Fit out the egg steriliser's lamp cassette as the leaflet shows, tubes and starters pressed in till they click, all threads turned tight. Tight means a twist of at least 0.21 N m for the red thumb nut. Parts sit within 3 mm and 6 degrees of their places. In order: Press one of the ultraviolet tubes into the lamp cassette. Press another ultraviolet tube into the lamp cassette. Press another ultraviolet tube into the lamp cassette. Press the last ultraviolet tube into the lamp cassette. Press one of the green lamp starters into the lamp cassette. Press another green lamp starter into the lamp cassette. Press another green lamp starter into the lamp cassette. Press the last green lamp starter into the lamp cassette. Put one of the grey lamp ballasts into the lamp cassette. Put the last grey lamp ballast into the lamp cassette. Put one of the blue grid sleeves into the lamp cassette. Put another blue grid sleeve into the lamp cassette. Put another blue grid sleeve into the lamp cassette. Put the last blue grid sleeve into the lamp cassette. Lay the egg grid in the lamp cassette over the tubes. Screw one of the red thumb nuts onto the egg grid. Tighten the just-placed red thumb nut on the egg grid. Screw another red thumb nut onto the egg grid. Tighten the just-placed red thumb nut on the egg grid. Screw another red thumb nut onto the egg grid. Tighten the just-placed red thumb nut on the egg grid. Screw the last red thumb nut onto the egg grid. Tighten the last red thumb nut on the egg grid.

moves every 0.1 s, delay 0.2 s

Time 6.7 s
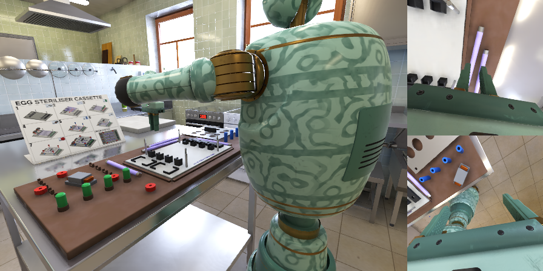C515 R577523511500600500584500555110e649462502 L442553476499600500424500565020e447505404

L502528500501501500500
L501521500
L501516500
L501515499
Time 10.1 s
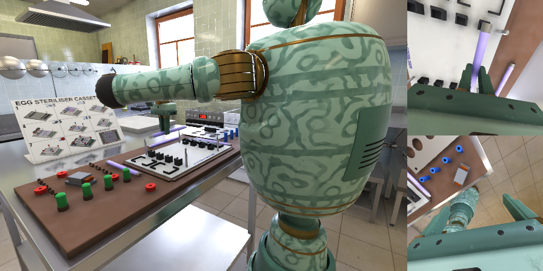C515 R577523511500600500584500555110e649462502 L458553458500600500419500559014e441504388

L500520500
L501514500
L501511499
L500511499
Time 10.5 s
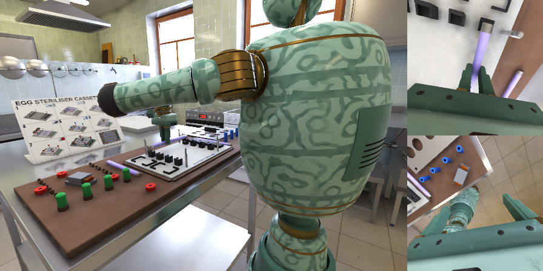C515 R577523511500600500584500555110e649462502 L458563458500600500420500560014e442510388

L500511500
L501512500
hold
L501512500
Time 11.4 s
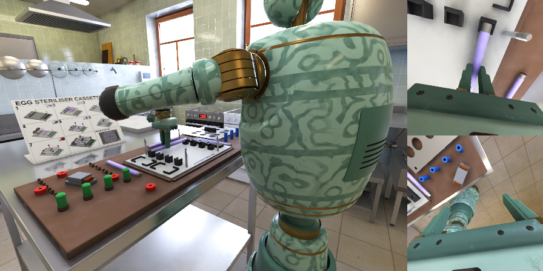C515 R577523511500600500584500555110e649462502 L458567457499600500420499560014e442512387

L501497500
hold
hold
L501496500500500499519
hold
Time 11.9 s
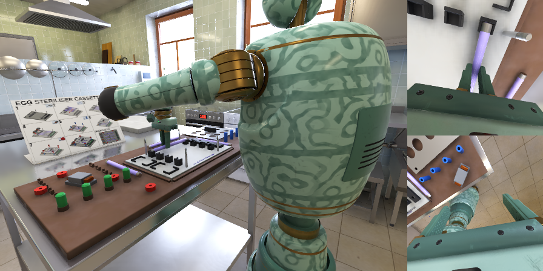C515 R576523511500600500584500555110e649462502 L458567457499600500420500560014e442512387

L501495500
L501492500
L501482501
L500472504
L496474513
L491479527
L486487542
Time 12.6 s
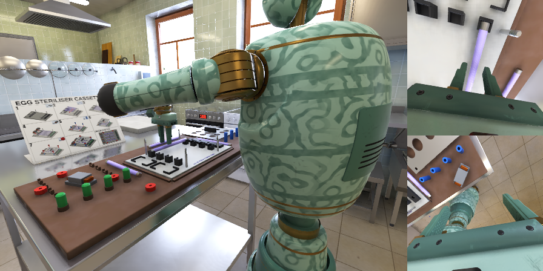C515 R577523511500600500584500555110e649462502 L458561458500600501420499560033e442509388

L484494552
L483501554
L484505551501500501500
L487507540
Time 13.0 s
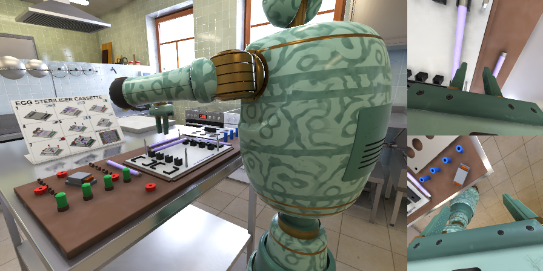C515 R577523511500600500584500555110e649462502 L452554474501600500420501560033e446506402

L491507528
L495504514
hold
hold
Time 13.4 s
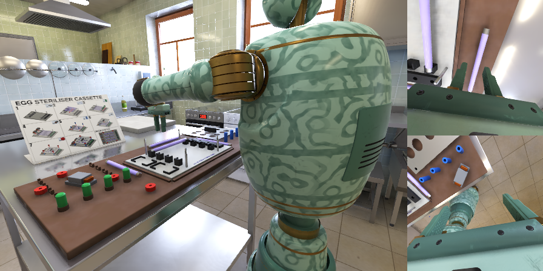C515 R577523512500600500584500555110e649462502 L446556490501600500420501560033e456506419

hold
L500500500
L500500500
L500505500
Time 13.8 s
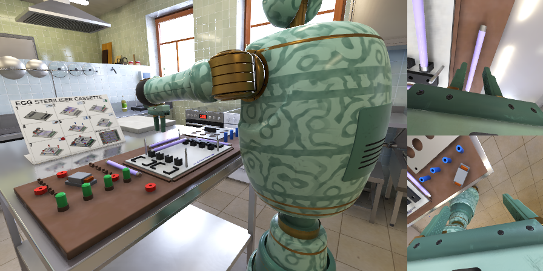C515 R577523511500600500584500555110e649462502 L445557492500600500420500560033e457506420

L500514500
L500524500
L500531499
L499530499
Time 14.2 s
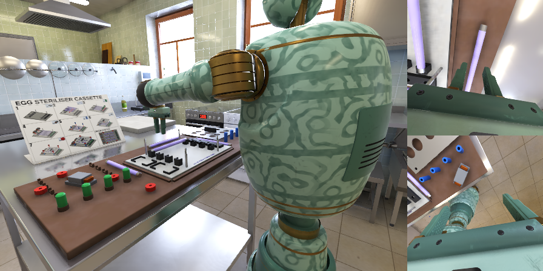C515 R577523511500600500584500555110e649462502 L445561492500600500420500560033e457508420

L499525499
L500516500
L501507500
hold
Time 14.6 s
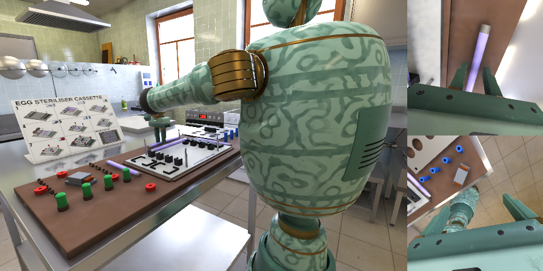C515 R577523511500600500584500555110e649462502 L445573492500600500420500560033e459514421

hold
L500499500500500500466
hold
hold
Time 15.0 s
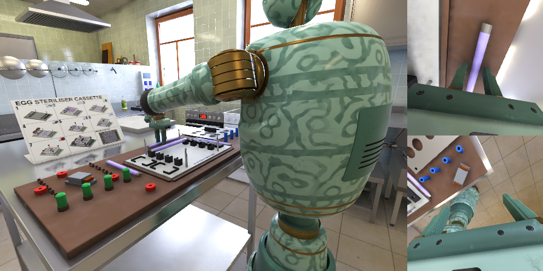C515 R577523511500600500584500555110e649462502 L445574492500600500420500560032e459515421

hold
L501497499
L501486498
L501473496
L505461489
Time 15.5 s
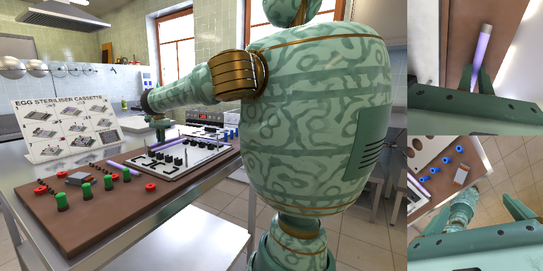C515 R577523511500600500584500555110e649462502 L445573492500600500420500560014e459515421

L510455480
L516458467
L521465456
L525476447
